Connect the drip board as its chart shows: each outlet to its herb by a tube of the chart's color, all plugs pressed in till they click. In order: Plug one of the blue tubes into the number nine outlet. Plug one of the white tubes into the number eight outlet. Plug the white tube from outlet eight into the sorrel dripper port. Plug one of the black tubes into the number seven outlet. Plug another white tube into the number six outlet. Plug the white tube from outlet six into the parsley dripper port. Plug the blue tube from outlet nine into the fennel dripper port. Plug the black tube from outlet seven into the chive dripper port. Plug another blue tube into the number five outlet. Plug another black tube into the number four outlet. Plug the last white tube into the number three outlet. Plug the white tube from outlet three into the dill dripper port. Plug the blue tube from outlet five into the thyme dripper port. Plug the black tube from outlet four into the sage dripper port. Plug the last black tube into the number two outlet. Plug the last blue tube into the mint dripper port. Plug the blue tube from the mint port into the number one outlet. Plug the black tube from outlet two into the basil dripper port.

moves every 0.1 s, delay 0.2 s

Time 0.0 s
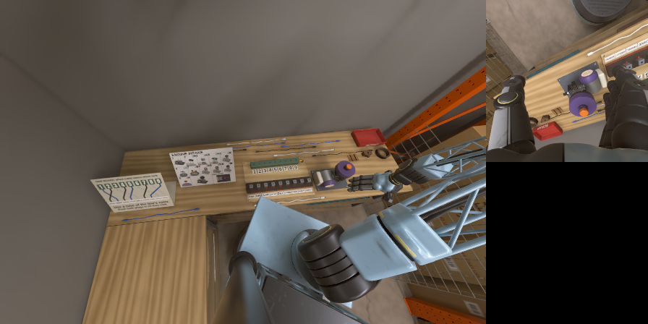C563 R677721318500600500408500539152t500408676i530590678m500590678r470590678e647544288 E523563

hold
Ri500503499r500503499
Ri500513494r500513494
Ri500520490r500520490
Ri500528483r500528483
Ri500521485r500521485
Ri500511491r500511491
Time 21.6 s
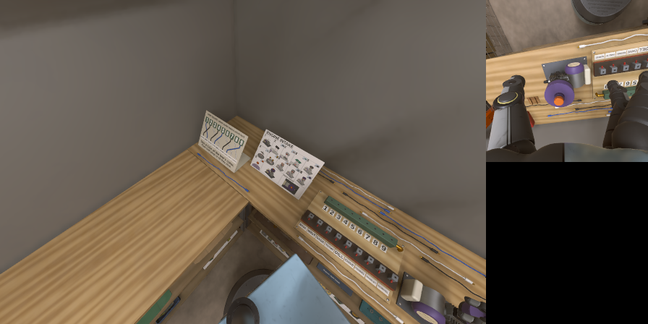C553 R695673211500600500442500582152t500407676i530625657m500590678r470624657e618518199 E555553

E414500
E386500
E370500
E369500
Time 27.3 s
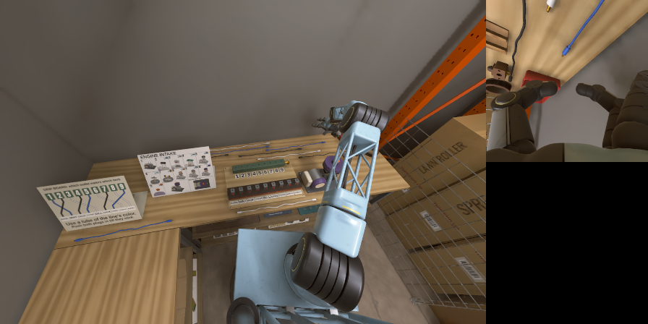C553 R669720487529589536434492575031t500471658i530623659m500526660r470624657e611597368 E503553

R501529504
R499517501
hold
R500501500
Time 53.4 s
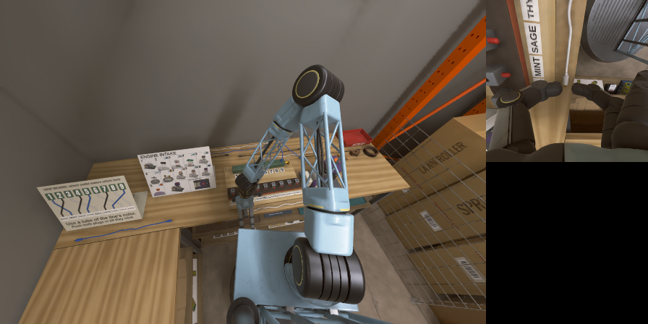C553 R502737341494600495521496402015t500480658i530623659m500518661r470624657e561568371 E503553

R502521498512502502500e520549520
R501522498514502503500
R500523497513502503500
R500519499e511544511
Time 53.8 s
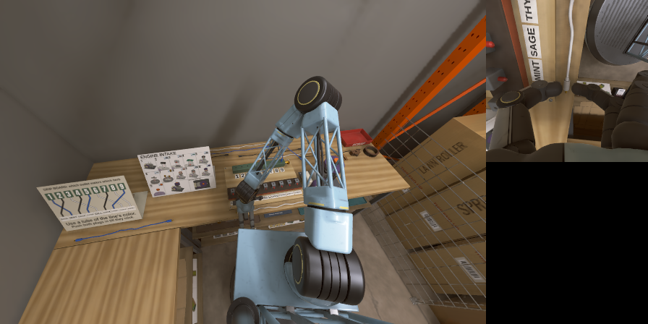C553 R503744341492599508519510402015t500480658i530623659m500518661r470624657e568588378 E503553

R500513499e510527506
R500506499501500500500e505515502
hold
Rm500501500
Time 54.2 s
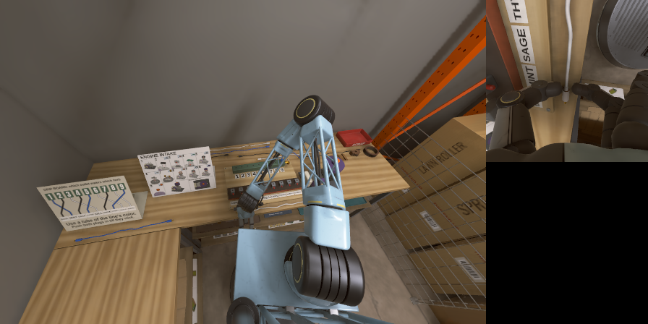C553 R503751341490598517517519403015t500480657i530623659m500518661r470624657e572600381 E503553

Rt500502500i500502498m500498500
Rt500504500m500495500
hold
Rt500504501m500495501
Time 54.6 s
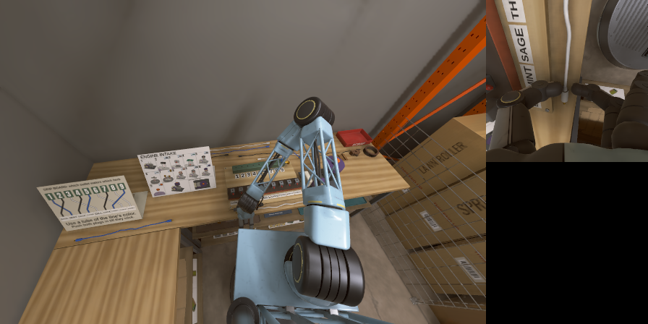C553 R503751341490598518517519403011t500482657i530622659m500516660r470624657e572601382 E503553

Rt500503501m500495501
Rt500503500m500495500
Rt500499500m500499499
Rt500502498i500501499m500495497r500497503
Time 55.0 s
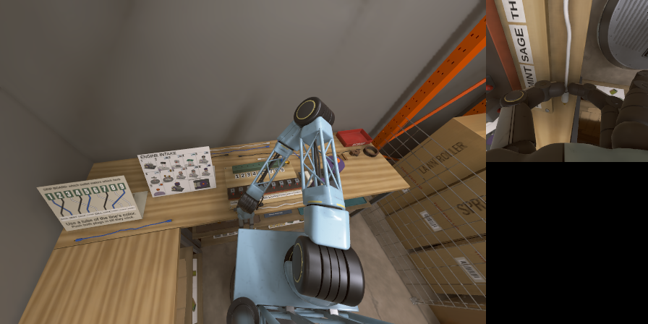C553 R503751341490598518517519403002t500485658i530622659m500510660r470624657e572601382 E503553

Rt500503499i500499501r500495504
Rt500503499i500497502r500494505
Ri500497503m500495498r500493506
Rt500504498i500496503m500494497r500493505
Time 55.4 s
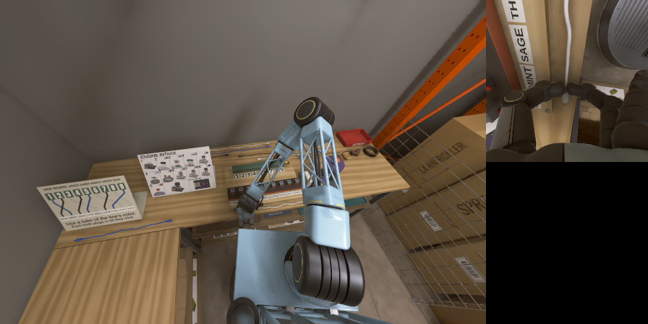C553 R503751341490598518517519403000t500485657i530621661m500509660r470621660e572601382 E503553

Ri500492506m500495497r500492506
Rt500503499m500496498r500492505
Ri500493505r500492505
Ri500495503r500492505
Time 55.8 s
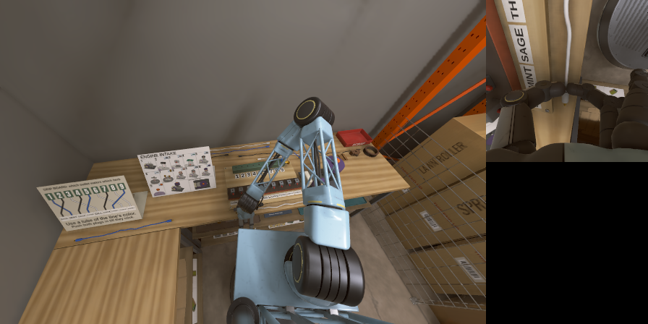C553 R503751341490598518517519403000t500486657i530614666m500509660r470612666e572601382 E503553

Rr500494504
Ri500497502
Ri500496502
R498500500
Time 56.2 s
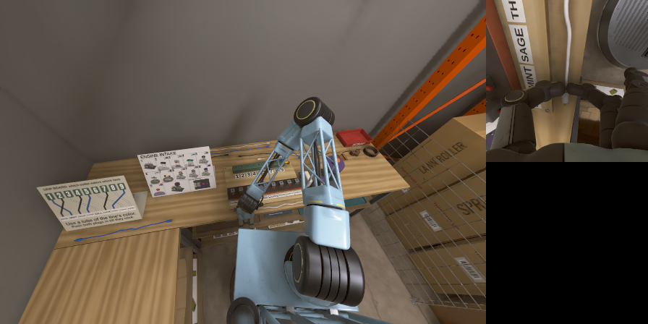C553 R503751341490598518517519403000t500486658i530608670m500509660r470604672e572601382 E503553

R492498499
R485497498i500498501
R477498496
R473499495
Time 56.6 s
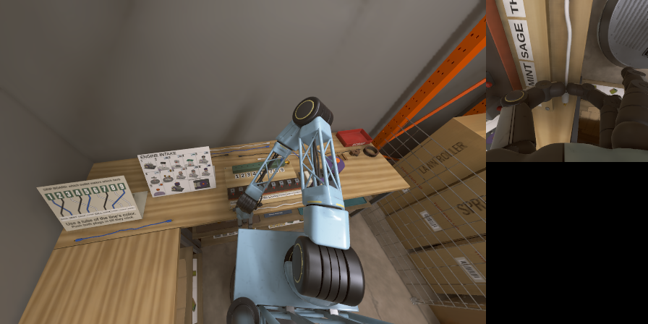C553 R500750340490598518517519403000t500486658i530604672m500509660r470603672e571601382 E503553

R471500494
R471500495
R471500496
R473500497
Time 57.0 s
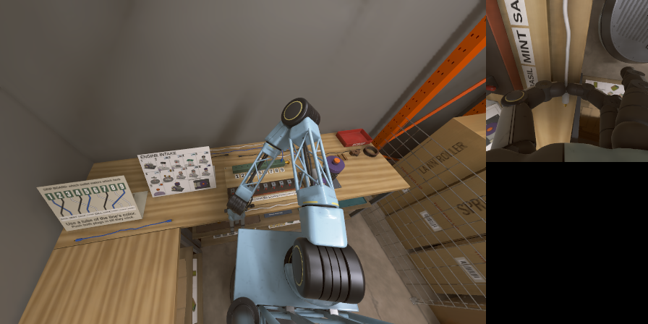C553 R489750338490598518517519403000t500486658i530603672m500509660r470603672e560603383 E503553

R479501499
R486501500
R492500501
hold
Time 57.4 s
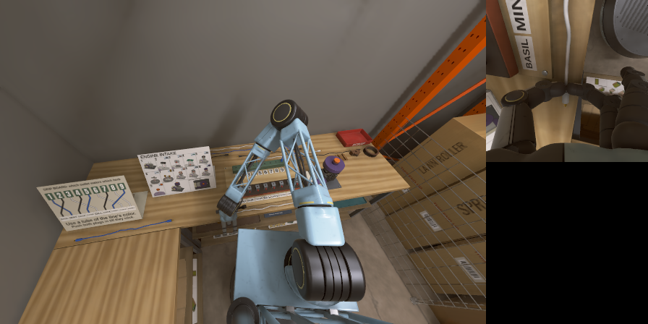C553 R478750337490598518517519403000t500486658i530603672m500509660r470603672e549605383 E503553

hold
hold
Rt500502499i500501499r500501499
Rt500498499i500508495m500502499r500508495
Rt500492500i500516489m500509500r500516489
